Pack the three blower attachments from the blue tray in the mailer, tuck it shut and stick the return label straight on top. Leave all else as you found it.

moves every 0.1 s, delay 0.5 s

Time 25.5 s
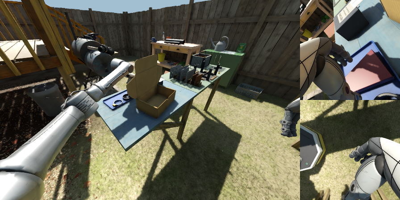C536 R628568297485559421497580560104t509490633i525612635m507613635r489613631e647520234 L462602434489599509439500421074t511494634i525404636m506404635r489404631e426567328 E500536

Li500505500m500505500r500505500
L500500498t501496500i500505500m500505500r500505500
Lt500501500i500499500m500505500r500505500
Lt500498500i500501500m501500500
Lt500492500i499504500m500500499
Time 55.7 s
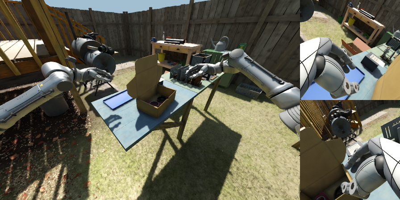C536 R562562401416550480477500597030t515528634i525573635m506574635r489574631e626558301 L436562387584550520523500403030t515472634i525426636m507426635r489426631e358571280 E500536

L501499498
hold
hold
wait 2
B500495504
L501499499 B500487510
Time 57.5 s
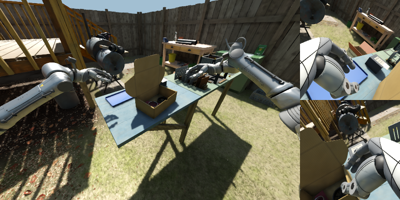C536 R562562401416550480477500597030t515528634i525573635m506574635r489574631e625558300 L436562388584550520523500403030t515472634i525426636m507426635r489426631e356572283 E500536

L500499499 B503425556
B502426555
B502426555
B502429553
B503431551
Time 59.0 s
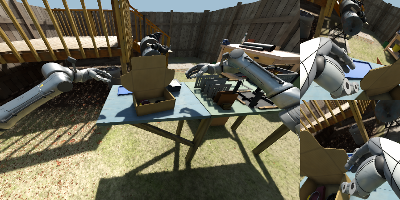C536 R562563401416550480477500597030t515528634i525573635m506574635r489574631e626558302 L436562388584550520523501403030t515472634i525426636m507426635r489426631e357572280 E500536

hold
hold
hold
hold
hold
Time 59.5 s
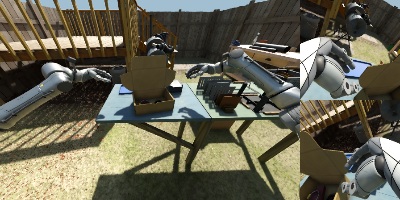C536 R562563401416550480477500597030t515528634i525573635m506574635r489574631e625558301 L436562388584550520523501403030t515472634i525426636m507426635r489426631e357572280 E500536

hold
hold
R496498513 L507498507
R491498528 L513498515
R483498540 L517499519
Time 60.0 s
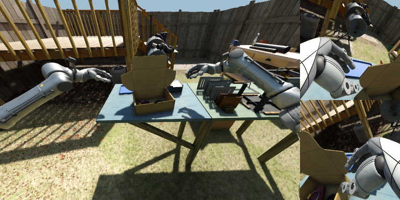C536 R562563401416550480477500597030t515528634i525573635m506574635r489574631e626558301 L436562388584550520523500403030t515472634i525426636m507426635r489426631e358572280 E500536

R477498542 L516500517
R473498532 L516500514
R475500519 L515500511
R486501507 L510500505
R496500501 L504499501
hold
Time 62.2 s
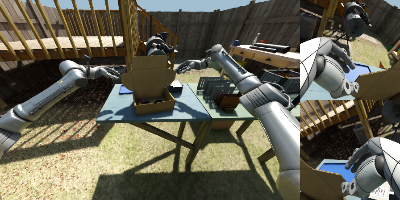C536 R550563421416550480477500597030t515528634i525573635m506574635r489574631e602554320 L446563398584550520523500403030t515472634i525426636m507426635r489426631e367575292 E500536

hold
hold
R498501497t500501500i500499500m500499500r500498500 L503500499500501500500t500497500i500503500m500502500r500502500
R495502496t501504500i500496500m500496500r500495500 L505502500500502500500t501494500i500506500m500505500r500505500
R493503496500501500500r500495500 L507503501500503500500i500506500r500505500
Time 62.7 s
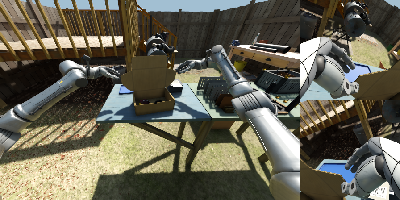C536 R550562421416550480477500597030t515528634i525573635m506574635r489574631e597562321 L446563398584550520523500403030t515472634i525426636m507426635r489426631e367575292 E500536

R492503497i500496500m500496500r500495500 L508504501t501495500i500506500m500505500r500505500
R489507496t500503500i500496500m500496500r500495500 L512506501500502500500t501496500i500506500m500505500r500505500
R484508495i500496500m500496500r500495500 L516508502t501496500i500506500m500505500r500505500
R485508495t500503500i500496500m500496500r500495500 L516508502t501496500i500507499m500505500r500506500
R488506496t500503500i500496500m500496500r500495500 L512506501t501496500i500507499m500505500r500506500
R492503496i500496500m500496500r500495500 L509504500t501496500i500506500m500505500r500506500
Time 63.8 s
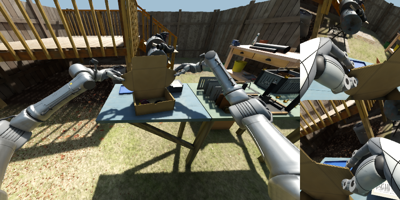C536 R542568419416550481478500598014t516535634i525564635m506565635r489563631e597570320 L455568400585550516519500402006t517462634i525441635m507438635r489438632e372578296 E500536

Rt501503500m500496500 Lt501486495r500504498
Rt500502500i500499500m500501500r500499499 Lt501485495i498508497m500502499
Rt501507498i499496498m500500499r500498499 Lt501486495
R500499498501501500500t501512496i498494497m500498498 Lt501487495
R502499494503502501500t501512496i498493497 L502499497503501500500t501487496i499507497
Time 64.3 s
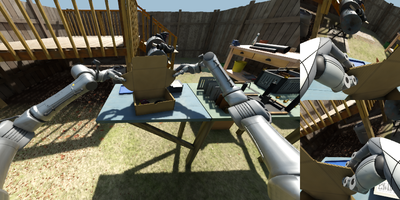C536 R540568419415550481478500598004t517539634i525558635m506559635r489556632e597571320 L456568400585550517519500402001t517460634i525444636m507442635r489445632e372579297 E500536

R505499488507503501500t501512496m500497499 L503500495507503501500t501488496
R508500479512504502500t501511496 L505500494512505502500t501488496r500503499
R510501471516506503500t500510497i499492497 L506501493516507503500t500488497m500501500
R510502464517507503500t500510497 L506502492517509503500t500489497
R509503461517507502500t500510497 L506504491517509502500t500489497
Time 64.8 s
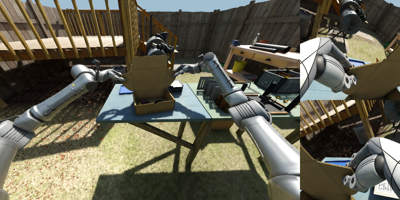C536 R540568419415550482479499598000t517541634i524556635m506557634r489556631e598572319 L456568400585550517519501402000t517459634i524444636m507444634r489445632e372579297 E500536

R507505461518505502500t500510497 L505506488518508502500t500489496
R504508464518503502500t500510497 L503508485519506501500t500489496
R502510469519500501500t500509497 L502511482519504501500t500489496
R501512475519498500500t500509497 L501514480519502501500t500490496
R501515479520498500500t500509497 L501517480520502501500t500490496
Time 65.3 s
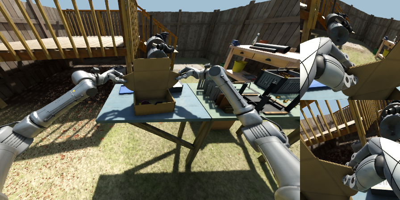C536 R544569407413549503489475596000t517541634i525557636m507556635r489555631e611588306 L458569397585549519507525403000t517459634i525444636m507444635r488446632e371583294 E500536

R501517481519498500500t500510497 L501518481520502501500t500490496
R500516485517498499500t500510497 L501517485517501501500t500489496
R500513490512499500500t500510497 L501515490512501501500t500489497
R500507496504501502500t500510497 L501507496504499499500t500489497i498507498
R500500501496504504500t500510497r500497499 L501500501496496496500t500489497r500504498
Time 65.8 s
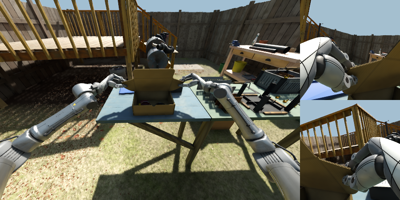C536 R546573392413544522493444583000t517541634i525557636m507556635r489555631e619606288 L460573389585544528498556417000t517459634i525444636m507444635r488446632e370594287 E500536

R500496505490507506500t500510497i498493498 L501496505490492492500t500489496i499506498
R499495506487509508500t500510497 L501495506487490491500t500488496i499505498
R498494506486511509500t500510496 L501494506487488490500t500488496
R498493506486512509500t500510496i499494497 L502494507487488491500t500489496
R497493507486513508500t500510496 L502494507487487491500t500489496
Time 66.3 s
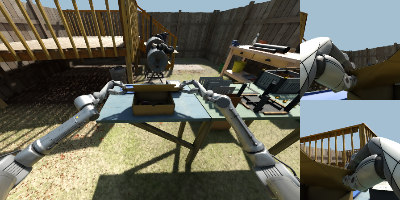C536 R546578387413538530493428569000t517541634i525556635m507557635r489557632e617616280 L460578384585538536497572431000t517459634i525445635m507443635r488444633e371605279 E500536

R497493507487514508500t500511496m500498499 L502493506487486491500t500489496
R496494506487514508500t500511496i499495498 L503493505488486492500t500489497
R495494504488514507500t500511496 L504494505488485493500t500489497
R494495502489515506500t500510497r500496498 L505495502489485493500t500489497r501506497e542507514
R493496500489516506500t500510497 L507496500489484493500t500489497e542506512
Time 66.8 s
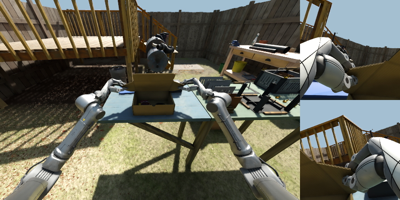C536 R546574390414533538516447583000t517540634i525555635m507556635r489556632e608622281 L460575388584533544522554418000t517460634i525445635m507444635r488444632e390623280 E500536

R492498497489517506500t500510497 L508498497490483493500t499489497e543505510
R491500494490517506500t500510497 L508499494491483494500t499490497r500505498e535502509
R490501492492517505500t500510497e470504505 L509501492493482495500t499490497e520499509
R489501492494518504500t500510497e485500505 L510501492494482495500t499490497e512495510
R489501493495519504500t500510497e493498505 L510501493496481495500t499490497e515495510
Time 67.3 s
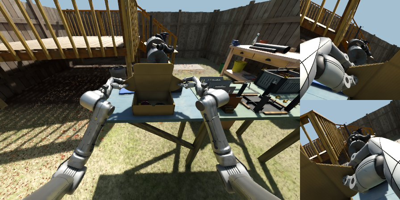C536 R545572393421533552543468584000t517541634i525555635m507556635r489557632e588630286 L461572390575533558549532419000t517459634i525445636m507443635r489444632e412631286 E500536

R488501493497517504500t500510497e495496506 L510501493497482496500t499490497e513494510
R488501493498511503500t500510497e495498504 L510501493498488498500t499490497r500506497e505494509
R489501494t500507498i499496499r500497499e495500501 L509501494t499492497i499504498r500504498e498495506
R488501493t500502500i500498500m500499500r500499500e498500500 L509501494t500498499i500502499m500501499r500501500e499498502
R488502493t500499500i500499500m500501500r500501500e503500499 L511502493t500501500i500501500m500499500r500499501e503500500
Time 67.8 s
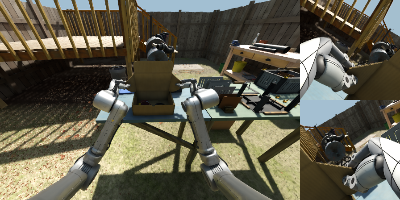C536 R543572390438535570570484570000t517541634i525555635m507556635r489557631e572632289 L464572388558534574574516435000t517459634i525444636m507443635r489444632e425631290 E500536

R489503493i500499499r500503500e506499500 L511502492i500501500r500498501e501500500
R490503493t500500499i499500499m500502500e506500500 L510502492t500501500i499501499m500499500r500497500e497499501
R489503493t500500499r500503500e502501499 L509502493t500501500i499501499m500498500r500497500e495498502
R488503492t500498500i499500499m500503500r500504500e497502498 L510502493t500502500i499500499m500496500r500496500e496498502
R486503492t499493500i500507499m500508500r500508500 L512502493t499506499i499495498m500493500r500492500e500499501
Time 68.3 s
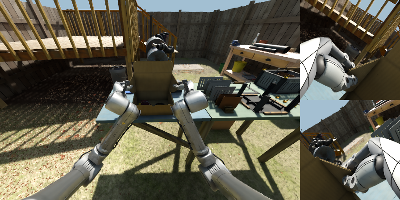C536 R538572387446534577579488560001t517540634i525557636m507557635r489555631e570632290 L468573385548534581583513446000t517459634i525442636m507443635r488445632e428629293 E500536

R486503492t498489500i500514499m500512500r500510500 L513503492t498510499i499490497m500490500r500488500e504501499
R486505492t498485499i500515497m500513500r500510500 L513504492t498512499i499488497m500489501r500491499
R488506491t498488500i499514497m500512501r500511500e501503496 L512506491t498511500i499487497m500489501r500491499
R490508491t498490500i499513497m500512500r500512500e505503495 L509508491t498509500i499488498m500488500r500490499
R494509491t499495500i499510498m500510500r500510500e504505493 L506509491t499507500i500489498m499488499r500489500
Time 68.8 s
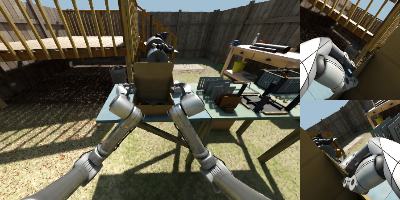C536 R534574383447534577579488560008t516537634i525563637m507560635r489560631e572632289 L473574381547534581583512446009t516463635i525437637m507439635r488440633e427629293 E500536

R497509492t500499500i500503501m499507500e501506491 L503509491t499503500i500493500m499491499r500492500
R500508492i500496503e502506491 L499507492
R505504495t500502500i501493503e505503493 L494503495i501501502m500499500
R509500499i500492502m500498500e508500497 L490500498i501504502m500503500
R512495503i500492501m501497500e509497502 L487496502i501505502m501504500
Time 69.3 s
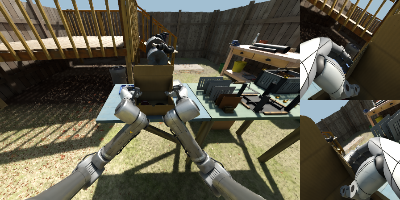C536 R528578379446534577579488560048t513519634i524585633m507581635r488578631e570634287 L479578377548534581583513446044t514478634i524416633m507421635r488424631e430631292 E500536

R513494505e509496504 L487494504i500506501
R508495503i500500499m500498500 L491494503
R503497501i500502499
Li500501500
hold
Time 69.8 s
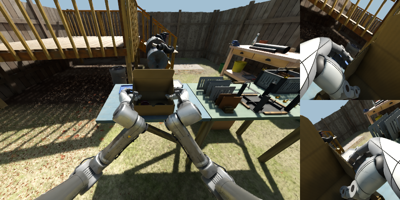C536 R531580377446535577579488561047t514520634i525582636m506584635r488582631e572636283 L476580375548535581583513446050t514480634i525413634m506415635r488418631e428633288 E500536

R501498497 L498498497
R508494487500500498500 L492494486
R514488476500499496500t500501500i500499500m500498500r500499500 L483489475499501499500t500503500i500498500m500498500r500497500
R508478469501496490500t501504500i500496500m500495500r500495500e519491507 L474488479495505496500t499506500i500494500m500494500r500493500e484499497
R496470468501494485500m500495500e518481520 L469493492490509494500t499509500i500491500m500491500r500491500e478493502
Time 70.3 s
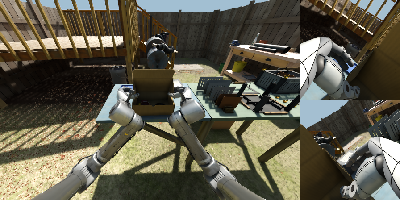C536 R534579378446535577579488561045t514520634i525581635m506582635r488582631e575635284 L473579376548535581583512446046t514480634i525418635m507418635r488418631e426632289 E500536

R487468473501494482500t501504500i500496500m500495500r500495500e512474530 L470500509486511493500t498510500i500489500m500490500r500489500e478490506
R482469478500493482500t500503500i500496500m500495500r500496500e506470535 L475505522485511493500t498511500i500489500m500489500r500489500e481488509
R479470482500493482500t500503500i500496500r500496500e501467537 L479507528486511493500t499509500i500492500m500491500r500491500
R478472484500493482500t500503500i500497500r500498500e498465536 L482507528486512493500i500495500
R477473488501493483500t500499500i500501500e495464534 L485506528486512493500
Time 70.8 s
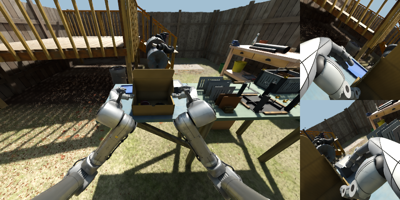C536 R537572369447539575575480563040t514522634i525579635m506578635r488579631e579634285 L465575369553536577581507441054t513484634i525414635m507414635r488413632e422633287 E500536

R475474492501493483500t500504500i500498500m500499500e493463533 L489505529486511493500
R474477495500493482500t500500501i500499500m501500500e491463530 L494505530486511493500
R473478498500493482500t500501500i500499500e490462527 L499505530486511493500
R472479501501493483500t500501500m500501500 L503504530486511493500
R471480503501493483500t500501500 L508503530486511492500
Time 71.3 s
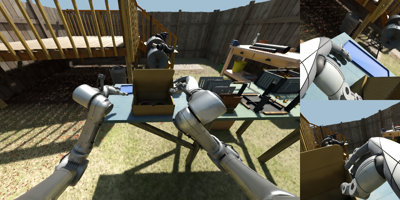C536 R528558358454554570557458570030t515527634i525573635m506572635r489573631e582619301 L455579380572545552565480427081t511497634i525401635m507400635r488400632e413627291 E500536

R470481505501493483500 L513501530486511493500
R470482506501493483500 L517501528486511493500
R469481508501493483500 L520501528486511493500
R466481509501493483500e484463514 L524501527486511493500
R463481511501493483500e483461513 L530501522486511493500
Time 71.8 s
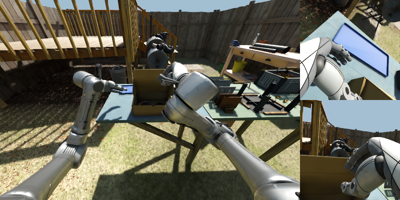C536 R514548357465567566533442575029t515528634i525573635m507573635r489573631e577599317 L454582394587544524544453424082t511498634i525400635m507400635r488399632e411615302 E500536

R462481511501493484500e482463511 L536501514486510494500
R467485511501495487500 L538500501490507496500
R475491510501496491500 L534499491495503499500
R486497506 L521500490
L508500495500500500500
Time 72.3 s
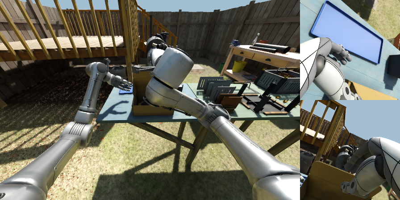C536 R498539362481575564504436577028t515528634i525573635m506573635r489573631e568580326 L464582408594533494520430432082t511498634i525400635m507400635r488399632e417598316 E500536

R500499500
hold
R501499499500500500500
hold
hold
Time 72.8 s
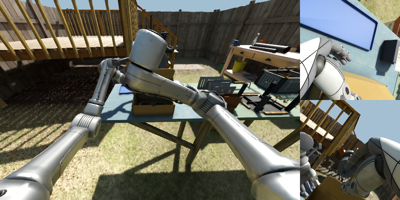C536 R485534367490577563487436576028t515528634i525573635m506573635r489573631e560566330 L479582407595526482510421440082t511498634i525400635m507400635r488399632e427591321 E500536

L502498499
hold
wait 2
R500506502t500502500i500499500m500498500r500499500 L502500497499500500500
R500512506t501505500i500496500m500495500r500496500 L504500495498500501500
R501518511t501505500m500495500 L505501495
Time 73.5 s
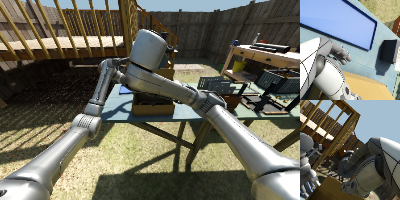C536 R485534367490577563487436576028t515528634i525573635m506573635r489573631e560566329 L479582407595526481510421439082t511498634i525400635m507400635r488399632e427591321 E500536

R501520512t501505500i500495500m500495500r500496500 L505500496499501500500
R501519510t501504500i500495500m500495500r500496500 L503500496498501500500
R501515508t501504500i500495500m500495500r500496500 L501499496
R501509505t501504500i500495500m500495500r500496500
R500506503t501504500i500495500m500495500r500496500 L500500497499500500500
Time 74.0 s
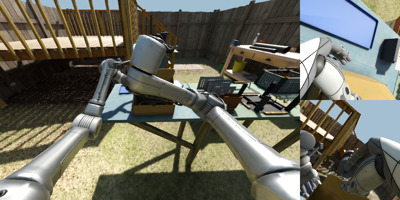C536 R485537369490577563487436576023t515531634i525571635m506570635r489571631e561568329 L480582406595526481511420441082t511498634i525400635m507400635r488399632e427591321 E500536

R500503501t501504500i500495500m500495500r500496500
R500501500t501504500i500501500m500495500r500496500 L501499498
R501500500t501504500i500502500m500495500r500495500
Rt501504500m500500499r500495500
Rt500500499i500499500m500499499r500495500
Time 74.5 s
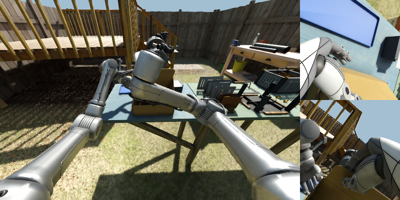C536 R485545374490577563487436576009t516538634i525564636m506562635r489565631e564575328 L481583405594526480510419442082t511498634i525400635m507400635r488399632e428592321 E500536

Rt501510496i499493498m500496498r500495500
Rt502519492i498487496m499491497
Rt503526488i498485493m499490495r500496498
R501500498504500501500t503525488i498487494r500495498
R501502496512500502500t502525489e512510496
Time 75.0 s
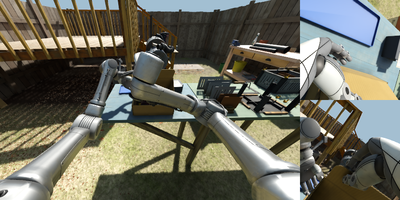C536 R485546374490577563487436576002t517543635i525563636m507559636r489558631e564576328 L481583405594526480510418443082t511498634i525400635m507400635r488399632e428592321 E500536

R501503495518500503500t502525489i497488495e517516494
R501504494520500504500t502525489r501495498e516520492
R501505494520500504500t502525489r501494497e516520492
R501506493521500504500t502524489m500490495
R501508493521500504500t502524489
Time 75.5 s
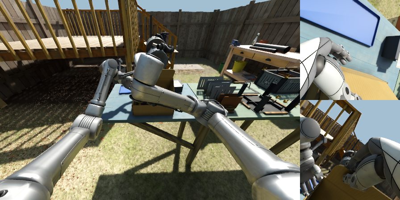C536 R485546374489574566488433573000t518545633i525559634m506557635r488556631e565576327 L481583405594526480510418443082t511498634i525400635m507400635r488399632e428592321 E500536

R501509493521500504500t502524489
R501510492521500504500t501523489
R501512492521500504500t501523490e513517490
R501514493521500504500t501523490e511513491 Lr500501500
R501516495521499504500t501523490r500491496
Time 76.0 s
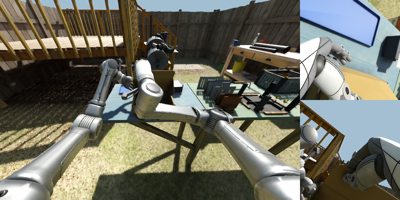C536 R485548372486545588492411545000t518545633i524560635m507558636r489557632e572585324 L481583405594526480510418443082t511498634i525400635m507400635r488399632e428592321 E500536

R501518496520499504500t501523490
R501520498520500504500t501522490 Lr500502500
R500521500518500504500t501522490r500490495e500507497
R500521503513499503500t501522491
R500518504507499502500t501521490 Lr499503500
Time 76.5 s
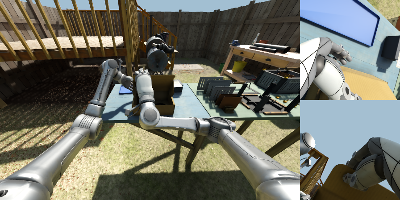C536 R485552369484510598498400510000t518545633i524561635m507558636r489558632e578594319 L481583405594526480510418443082t511498634i525400635m507400635r489399631e428592321 E500536

R500516505t501522491r500490495
R500513504t501523490i499489495r500491496 Lr499504500
R500509504t501523490i499490496 Lr498504500
R500505504t501524489r501493496
Rt501524489i498492496 Lr498505501
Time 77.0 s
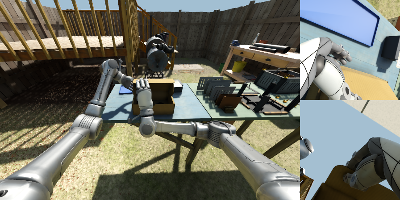C536 R485560368484480597502402480000t518545633i524559635m507558636r489559632e579598317 L481583405594526480510419443082t511498634i525400635m507400635r490398631e428592321 E500536

Rt501524489
Rt501524489r500494497
Rt501524489
R500502502t500517493i499494498m499492497r500496498 L500499498500500500500
R500507506t500505498i500498499m500498499r500499500 L500499498502500501500
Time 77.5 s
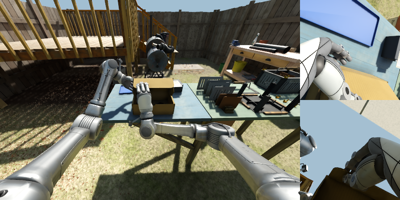C536 R485565369484478596503402479000t517544634i525557634m507558635r489558631e579601315 L481583405594526480510419443082t511498634i525400635m507400635r489399631e428592321 E500536

R500512509498500500500t500499500i500501500m500500499r501500500 L500499497503501501500
R500513508495500500500m500501500r500501500 L500499497503501501500r499504500
R501511505491500499500t500500499i500501500 L500500496
R501509502487500499500t500501499i500501500r500501500e504504497 L500500496503501501500
R501507501483500498500t500500499i500503500m500500499r500502500 L501500496504501501500
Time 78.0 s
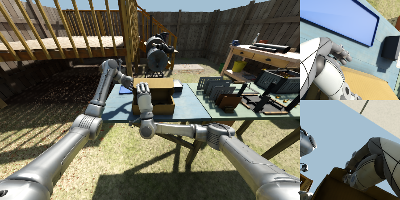C536 R485565369484478596503402479000t517544634i524558634m507558636r489559631e579601315 L481583405594526480510419442082t511498634i525400635m507400635r489400631e428592321 E500536

R501506500481500497500t500498499i500508500m499505499r500506499 L501501496505501501500
R501506499480500497500t499495499i500512501m499507499r499507499 L500501495505501501500r500504500
R501506498479500497500t499494498i500511501m499508499r499509499 L500501495505501501500
R501506496479500497500t499494499i500506501m498506500r499507501e499503498 L500501494506501501500
R501505494480500497500i500501500m498504500r500504501e498501500 L501501494508501501500t500502499
